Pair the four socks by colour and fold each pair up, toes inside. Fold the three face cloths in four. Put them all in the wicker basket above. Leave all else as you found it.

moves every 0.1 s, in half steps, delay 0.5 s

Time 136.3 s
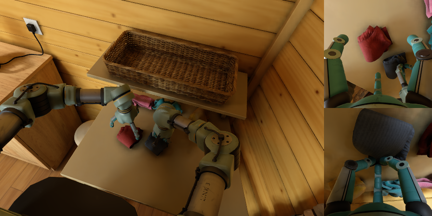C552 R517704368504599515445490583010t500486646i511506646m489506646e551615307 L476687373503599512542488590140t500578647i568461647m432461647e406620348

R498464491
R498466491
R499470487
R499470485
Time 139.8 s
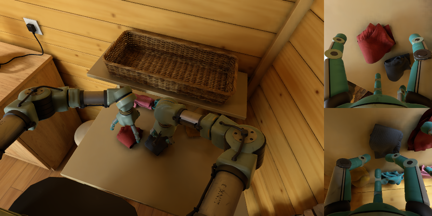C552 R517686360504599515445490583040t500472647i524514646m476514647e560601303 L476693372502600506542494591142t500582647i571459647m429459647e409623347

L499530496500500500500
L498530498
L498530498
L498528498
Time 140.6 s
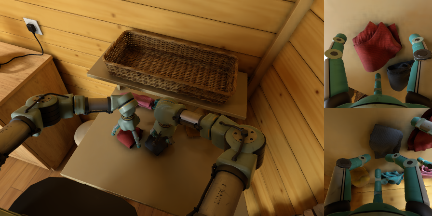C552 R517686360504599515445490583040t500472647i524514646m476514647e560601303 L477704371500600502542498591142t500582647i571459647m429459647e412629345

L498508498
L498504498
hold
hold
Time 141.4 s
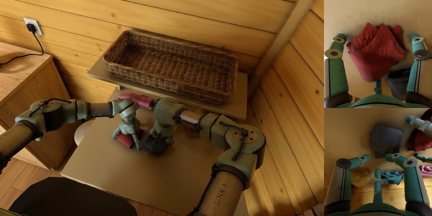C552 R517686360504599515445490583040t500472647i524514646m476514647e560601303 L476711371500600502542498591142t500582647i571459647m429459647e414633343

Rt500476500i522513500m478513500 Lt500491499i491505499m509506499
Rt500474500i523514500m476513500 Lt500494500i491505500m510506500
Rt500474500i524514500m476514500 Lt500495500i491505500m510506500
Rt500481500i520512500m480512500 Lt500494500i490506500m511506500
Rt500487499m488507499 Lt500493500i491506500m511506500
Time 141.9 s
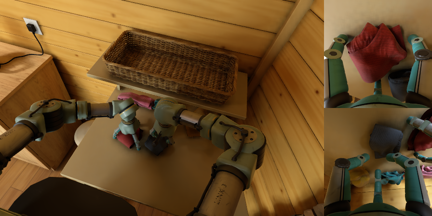C552 R517686360504599515445490583048t500467647i528516647m473516646e560601303 L477711371500600502542498591137t500577647i566462647m434462647e414633343

Rt500493499 Lt500492500i490506500m511506500
Lt500492500i490506500m511506500
Rt500499500 Lt500492500i490506500m511506500
Lt500492500i490506500m510506500
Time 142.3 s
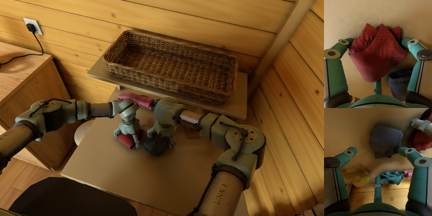C552 R517686360504599515445490583112t500435647i555532647m445532647e560601303 L477711371501600502542498591112t500566647i554469647m446469646e414633343

Rt500501500 Lt500491500i489506500m510506500
Lt500490500i489506500m505503500
Lt500488500i495503500m504502500
Lt500488500i495503500m504502500
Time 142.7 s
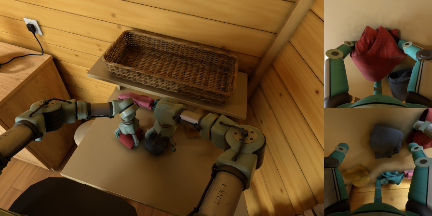C552 R517686360504599515445490583140t500421646i568539647m433539647e560601303 L477711371500600502542498591088t500557647i543475647m458476646e414633343

Lt500498500m502501500
Lt500486496i479512492m520511493
Lt500473489i464521480m535520481
Lt500468485i461522473m538522474
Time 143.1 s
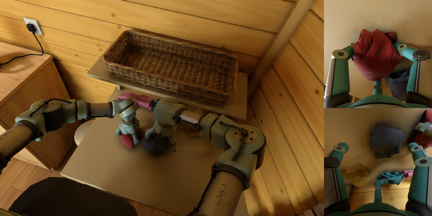C552 R517686360504599515445490583140t500422647i568539647m433539646e560601303 L476711371500600502542498591064t500546647i533481647m468482647e414633343

Lt500481492i477512486m523513486
Lt500493499i486504495m514506495
Lt500499502i492500500m507501500
Lt500501502i495498501m504500501
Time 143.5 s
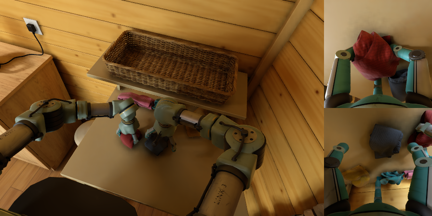C552 R517686360504599515445490583140t500422646i568539647m433539646e560601303 L476711371500600502542498591047t500536646i525486646m474485646e414633343

Lt500501501i496498501m504499501
Lt500500501i496498501m504500501
Lt500501501i498499501m503500501
Lt500501501i498499501m502499500
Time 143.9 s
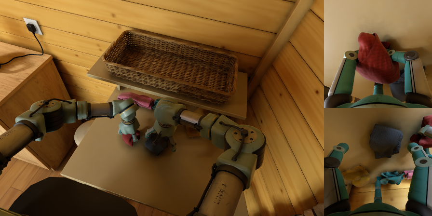C552 R517686360504599515445490583140t500422646i568539647m433539646e560601303 L477711371500600502542498591013t500519641i511498640m488496640e414633343

Li499499501m502499500
Li499499500m501499500
Li499499500
Lt500501500
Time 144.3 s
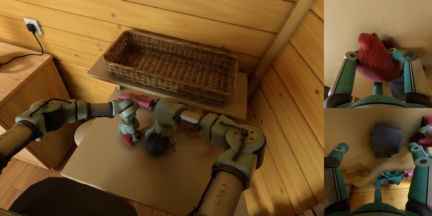C552 R517686360504599515445490583140t500422646i568539647m433539646e560601303 L477711371501600502542498591020t500523645i513495645m485493645e414633343

Li499499500m501499500
hold
hold
Li499499500
hold
hold
hold
hold
hold
Lm500499500
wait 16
Rt500496500i503502499m496502500 L498496498
L498492498
Ri503501500 L498486498
L497480497
L497474495i499499500
L497470495
L497466495
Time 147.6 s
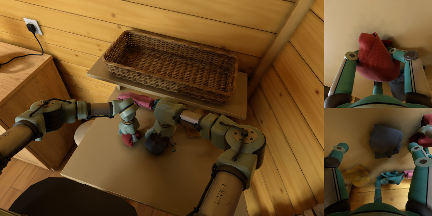C552 R517686360504599515445490583142t500421646i568540647m432539646e560601303 L477711371500600502542498591024t500525646i514493646m484491646e414633343

L495466497
L493464494
L491464492
R498498500498500500500 L488458489
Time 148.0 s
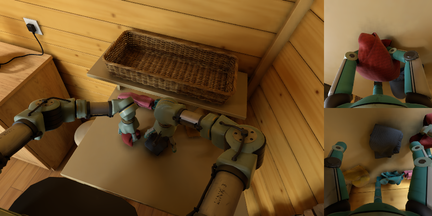C552 R517686360504599515445490583142t500418646i571541647m429541646e560601303 L476709371500600502542498591025t500525646i515492646m483491646e413632343

R496502501 L482456488502500498500
R491506502496500501500 L476452487504500499500
R487510505494500501500 L475450484504500499500e464484507
R484514507491500502500 L471448482506500499500
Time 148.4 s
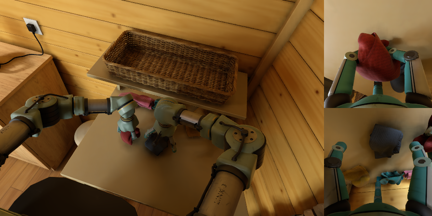C552 R517686360504599515445490583142t500418646i571541647m429541646e560601303 L476704370500600502542498591025t500525646i515492646m483490646e411629345

R482518508491500502500 L472448480507500497500
R482522508491500502500 L471446482
R481524510491500502500 L473444482505500497500
R482524508491500502500 L477444485504500499500
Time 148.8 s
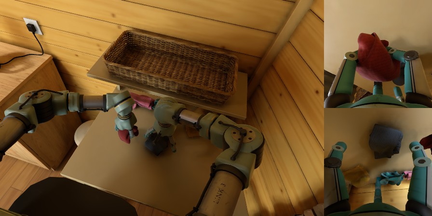C552 R517687360504599514445490583142t500418646i571541647m429541646e559601304 L474697369501600503542497591025t500525646i515492646m483490646e406626347

R484524509493500503500 L479444483506500499500
R487524505493500503500 L481444486506500499500
R491526502 L483442486506500499500
R494524501 L484438488504500499500
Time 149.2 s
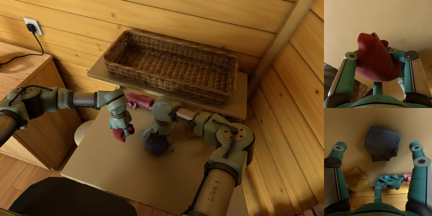C552 R514690362503600509445494583142t500418646i571541647m429541646e555604306 L469689366502600507542493591025t500525646i515492646m483490646e399622348

R497526497 L484434488504500499500
R498528498 L484432488507500497500
R498530498 L485432486
R498534498 L485430486507500497500
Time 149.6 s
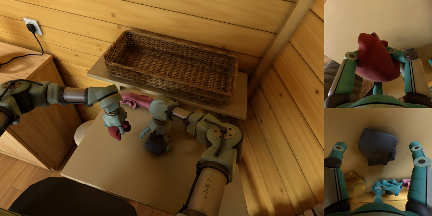C552 R511695363502600504445497583142t500418646i571541647m429541646e550608308 L465680364503599510542490590025t500525646i515492646m483490646e394617349

R498534498 L486432487506500499500
R498532498 L488434489506500499500
R499532496 L490440492504500499500
R498528498e483520502 L491448492504500499500
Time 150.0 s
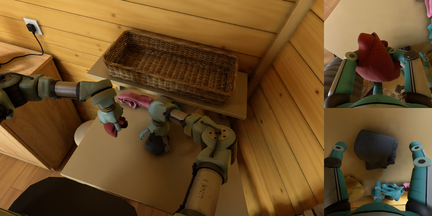C552 R511699364501600503445498584142t500418646i571541647m429541646e548612309 L463670363504599513542486590025t500525646i515492646m483490646e390611350

R501524496 L491456492
R500516498 L493466492
R500510498 L495474495502500500500
R500504498
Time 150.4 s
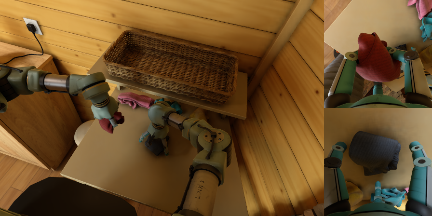C552 R510705364501600503445498584142t500418646i571541647m429541646e546616309 L460659361505598517541482589025t500525646i515492646m483490646e387604350

hold
hold
hold
hold
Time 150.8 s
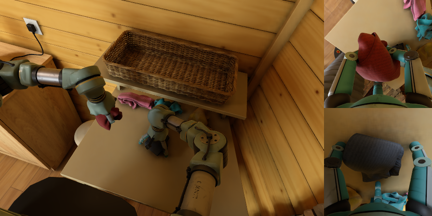C552 R510710363501600503445498584142t500418646i571541647m429541646e544618309 L459651360506598519541480589025t500525646i515492646m483490646e386599350

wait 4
Rt500508500i493496500m507496500
Rt500513500i489494500m511494500
R498498498t500512500m510494500
Rt500508500i492495499m510494500
Rt500506500i491495499m510494500
Rt500505500i491495500m510494500
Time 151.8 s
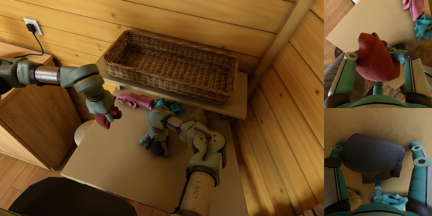C552 R510711364501600503445498584142t500418646i571541647m429541646e544619309 L459650360506598520542480589025t500525646i515492646m483490646e386598350

Rt500506500i490494500m510494500
Rt500507500i489494500m510494500
Rt500508500i490494500m510494500
Rt500508500i489494500m510494500
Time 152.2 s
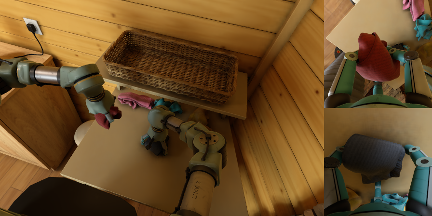C552 R510711364501600503445498584120t500432647i559534647m441534647e544619309 L459650360506598520542480589025t500525646i515492646m483490646e386598350

Rt500508500i489494500m510494500
Rt500508500i490494500m505498500
Rt500508500i496498500m505498500
Rt500511500i496498500
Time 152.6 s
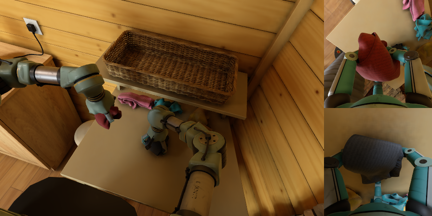C552 R510711364501600503445498584100t500438647i550529647m452527647e544619309 L459650360506598520542480589025t500525646i515492646m483490646e386598350

Rt500505499i493496498m507496498
Rt500519495i473485490m526485490
Rt500531489i460477478m540477478
Rt500530489i465480480m535479479
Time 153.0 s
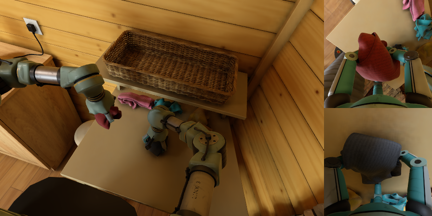C552 R510711364501600503445498584074t500449647i537521647m464521647e544619309 L459650360506598520542480589025t500525646i515492646m483490646e386598350

Rt500516495i483490493m517490492
Rt500504501i490497500m509498500
Rt500499503i496501503m503502503
R501498496t500499502i497501502m503502503
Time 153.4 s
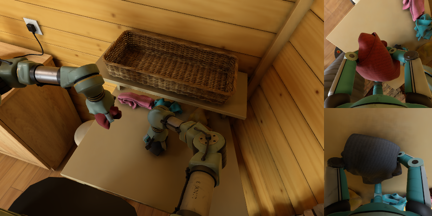C552 R510711364501600503445498584051t500461645i527515644m474515644e544619309 L459650360506598520542480589025t500525646i515492646m483490646e386598350

Rt500505500i492498499m508499500
Rt500517494i479489488m521490489
Rt500521490i473486481m526487482
R500498498t500513494i480490488m519491489
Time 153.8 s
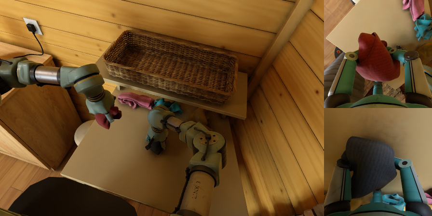C552 R510711364501600503445498584012t500480642i511503640m490503639e544619309 L459650360506598520542480589025t500525646i515492646m483490646e386598350

Rt500507497i487494493m512495494
Rt500504499i491497496m508497497
Rt500502500i493498498m506499499
Rt500501500i495499499m504500499
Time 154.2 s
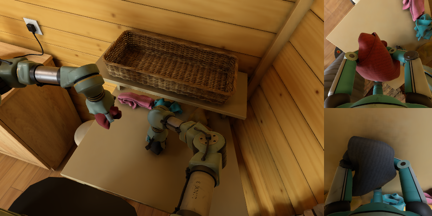C552 R510711363501600503445498584011t500481644i511504644m490504643e544619309 L459650360506598520542480589025t500525646i515492646m483490646e386598350

Rt500501500i496500499m503500500
Rt500500501i497500499m502500500
Rm502500500
Ri498500500m502500500
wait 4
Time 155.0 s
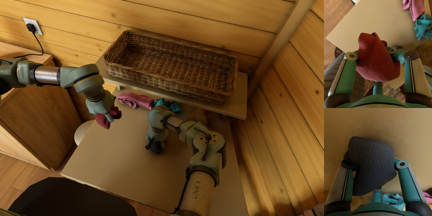C552 R510711364501600503445498584014t500480646i512506646m489505646e544619309 L459650360506598520541480589025t500525646i515492646m483490646e386598350

Rt500499500m501500500
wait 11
R501498496
R501496496
R501490496
R499482494
R499474494
R498468491
R498466489
R501462488
R501456486502500500500
R502452482504500499500
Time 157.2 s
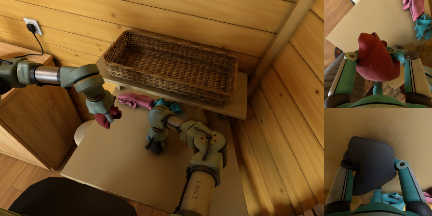C552 R510710363501600503445498583016t500479646i513507647m488506647e545618309 L459650360506598520542480589025t500525646i515492646m483490646e386598350

R503448478
R503448476507500497500
R503454478
R502464482504500499500
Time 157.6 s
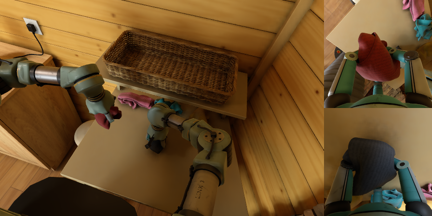C552 R510705362501600503445498584016t500479646i513507647m488506647e547615309 L459650360506598520542480589025t500525646i515492646m483490646e386598350

R503474488
R502486492
hold
R499496496
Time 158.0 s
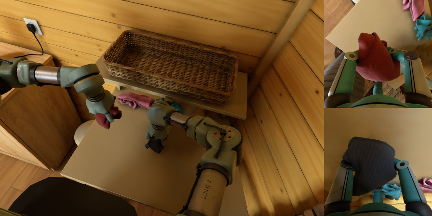C552 R510697359502600506445496583016t500479646i513507647m488506647e552608307 L459650360506598520542480589025t500525646i515492646m483490646e386598350

hold
hold
hold
R500496498
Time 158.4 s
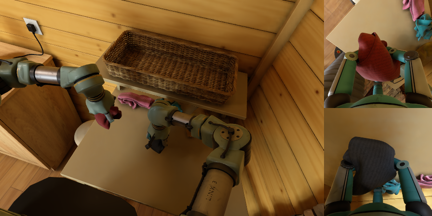C552 R511693357502600508445495583016t500479646i513507647m488506647e554605306 L459650360506598520541480589025t500525646i515492646m483490646e386598350

R500490498e495492503 L500490498e500498500
R500476498e495478503 L500476498e500484500
R498456498e495460503 L500456498e500466500
R498440498e498448502 L499438496e500448500
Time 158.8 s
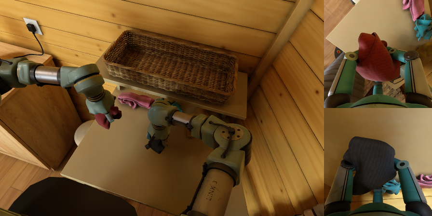C552 R511692357502600508445495583016t500479646i513507647m488506647e554605306 L459650360506598520541480589025t500525646i515492646m483490646e386598350

R498432498e498442502 L499432496e502442500
R500434498e498444502 L499434496e502440500
R500440498e498448502 L500440498e502446500
R500450498e498456502 L500450498e500456498
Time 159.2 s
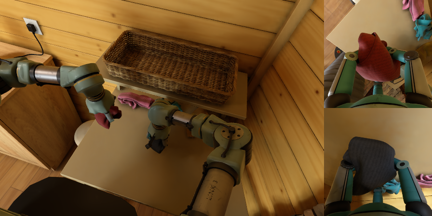C552 R511691357502600508445495583016t500479646i513507647m488506647e554603306 L459649360506598520542480589025t500525646i515492646m483490646e386597350

R500454498e496460499 L500454498e500460498
R498450498e496456501 L500452498e500454500
R498444498e496450501 L500444498e500448500
R499446496e496452501 L500448498e500448500
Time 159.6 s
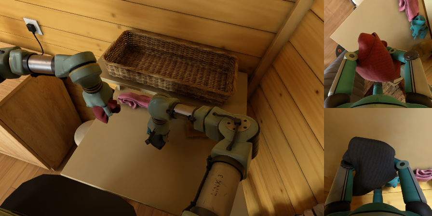C552 R511681357502600508445495583016t500479646i513507647m488506647e554593306 L459639360506598520542480589025t500525646i515492646m483490646e386588350

R499460496e496462501 L499460496e500460500
L499478496
hold
L500496498
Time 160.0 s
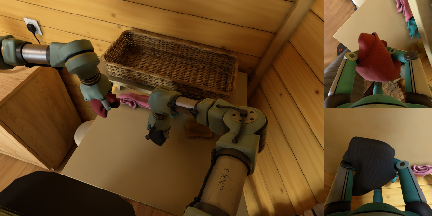C552 R511673357502600508445495583016t500479646i513507647m488506647e555585306 L459631360506598520542480589025t500525646i515492646m483490646e386580350

hold
hold
hold
R501494496
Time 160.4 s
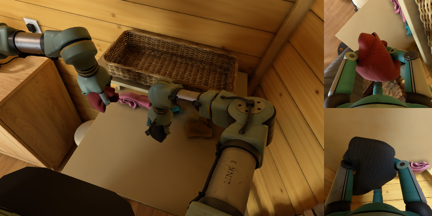C552 R511666357502600508445495583016t500479646i513507647m488506647e554578306 L459624360506598520542480589025t500525646i515492646m483490646e386572350

hold
hold
R501494496 L500492498
R499488494502500498500 L500486498502500498500
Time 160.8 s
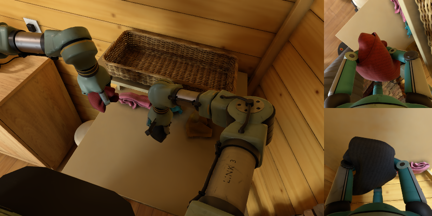C552 R511666357502600508445495583016t500479646i513507647m488506647e554578307 L459624360506598520541480589025t500525646i515492646m483490646e386572350

R500478490 L502476500
R499466485504500499500 L504464501504500499500
R500454482504500499500 L507450504504500499500
R500444480506500499500 L509440504507500497500
R503436476506500499500 L511434506507500497500
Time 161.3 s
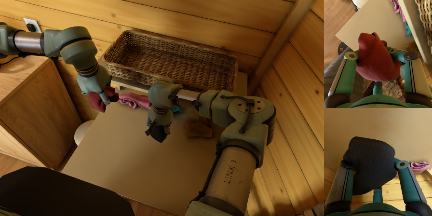C552 R511666357502600508445495583016t500479646i513507647m488506647e554578306 L459623360506598520542480589025t500525646i515492646m483490646e386572350

R504430474507500497500 L512432509507500497500
R504424474507500497500 L514432511507500497500
R502422474507500497500 L514436511509500498500
R504420474507500497500 L515444514509500498500
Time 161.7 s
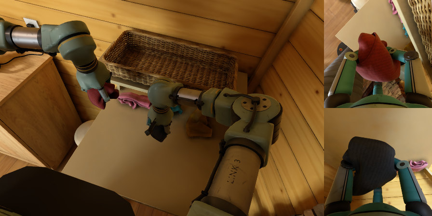C552 R511662356503599510445494583016t500479646i513507647m488506647e556574306 L459619361506597521541478588025t500525646i515492646m483490646e386569350

R503422476507500497500 L515454514509500498500
R504424480507500497500 L516464520507498497500
R503430484507500497500 L519472525507498497500
R506434489507500497500 L523478536509500498500
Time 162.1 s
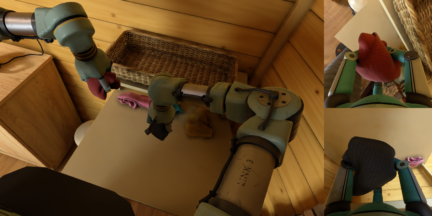C552 R511651352504599514445491583016t500479646i513507647m488506647e560566303 L461608363508596525541474587025t500525646i515492646m483490646e388562350

R508438493506500499500 L527482545509500498500
R509438496508500502500 L529486555509500498500
R511438498508500502500 L532486562509500498500
R513436499508500502500 L535488567509500498500
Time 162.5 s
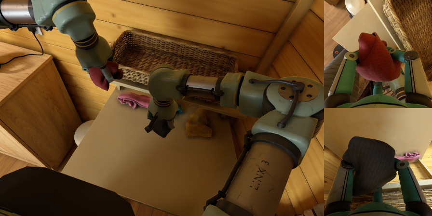C552 R512639349505598518445488582016t500479646i513507647m488506647e563556300 L464600366509595529540470586025t500525646i515492646m483490646e390556350

R515434499508500502500 L534488571509500498500
R514434501508500502500 L534490571507500497500
R516432503510500502500 L530492568507500497500
R514434503510500500500 L531496566507500497500
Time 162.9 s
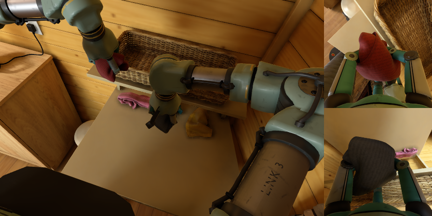C552 R513629348506597522445485582016t500479646i513507647m488506647e565549297 L468598373510594533540465585025t500525646i515492646m483490646e393554350

R516434503510500500500 L529500564507500497500
R516436503508500500500 L529502564507500497500
R515438505508500502500 L529506566
R515442505508500502500 L528510569504500499500
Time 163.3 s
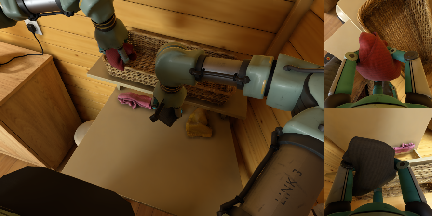C552 R516618348505596526445481581016t500479646i513507647m488506647e567543292 L474596385511592537539462584025t500525646i515492646m483490646e399554350

R513446505508500502500 L528512569504500499500
R513450505 L526514567506500499500
R512454503506500501500 L525514565
R510460502506500501500 L520514558504500499500
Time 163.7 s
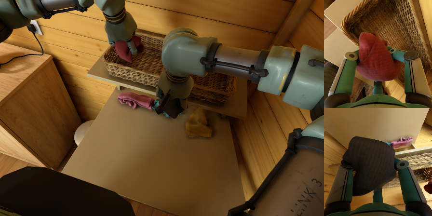C552 R518608349504595531445476580016t500479646i513507647m488506647e569538287 L479596396512591540539459582025t500525646i515492646m483490646e406555350

R508466502 L518512549505500497500
R504474501504498499500 L514508538
R502480500 L509506526
L503504515
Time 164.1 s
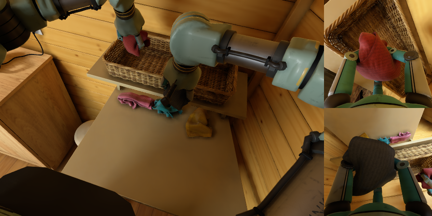C552 R521599351503593535445472579016t500479646i513507647m488506647e571535283 L484598408513590542539457582025t500525646i515492646m483490646e416557350

hold
R498494498
hold
L497496495
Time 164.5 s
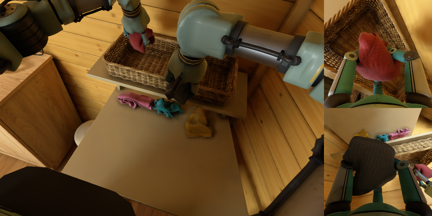C552 R523593352503593538445470578016t500479646i513507647m488506647e572533281 L488601418513589543538455581025t500525646i515492646m483490646e425559348

hold
hold
hold
hold
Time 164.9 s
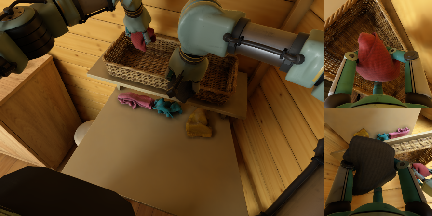C552 R523592352503592539444470577016t500479646i513507647m488506647e572533281 L489602420514589544538455580025t500525646i515492646m483490646e428560347

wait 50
L497500497
L494504499
L494512501
L491518502
L490526506
L490530506502500500500
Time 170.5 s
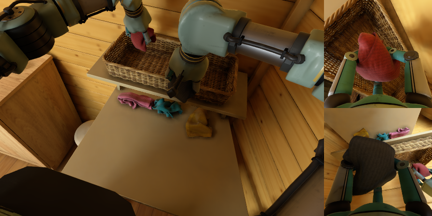C552 R523592352503592539444470577016t500479646i513507647m488506647e572532280 L489602420514589544538454580025t500525646i515492646m483490646e428560347

L490534508
L489536506
L489538506502500498500
L489536506
